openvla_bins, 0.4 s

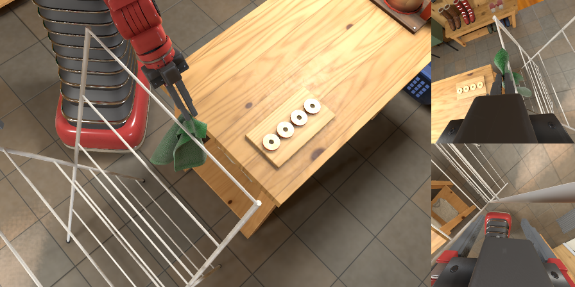R -588 -51 1028, -7 39 92, -100 -6 -5, 80. L -56 -66 880, 37 71 60, -83 54 -12, 5. Camera 2132, 7 -39 -92

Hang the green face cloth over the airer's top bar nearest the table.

128 128 128 128 128 128 255 95 159 163 158 128 119 22
